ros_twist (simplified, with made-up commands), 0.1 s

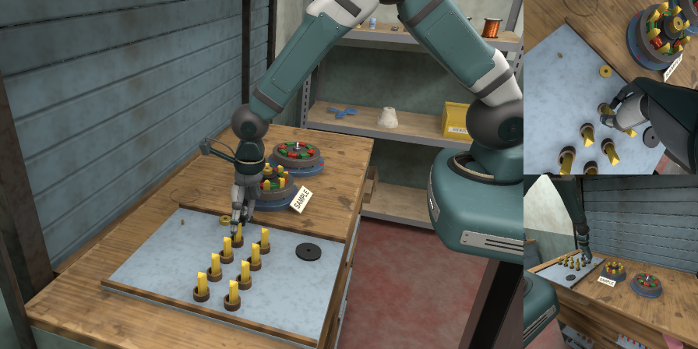R 533 144 52, 2 60 -80, -2 -80 -60, 0, tips 17 40 124, 18 62 108, 6 44 74. Base. Camera 270 846 571, 25 -85 -46, -95 -30 3

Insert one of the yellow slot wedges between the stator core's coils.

twist: {linear: {x: 0.000, y: 0.000, z: 0.000}, angular: {x: 0.00, y: 0.00, z: 0.00}}
gripper: {position: 0.000}
thumb: {thumb_x: 0.000, thumb_y: 0.000, thumb_z: 0.000}
index: {index_x: 0.000, index_y: 0.000, index_z: 0.000}
middle: {middle_x: 0.000, middle_y: 0.000, middle_z: 0.000}
cmd_vel: {linear: {x: 0.000, y: 0.000}, angular: {z: 0.00}}
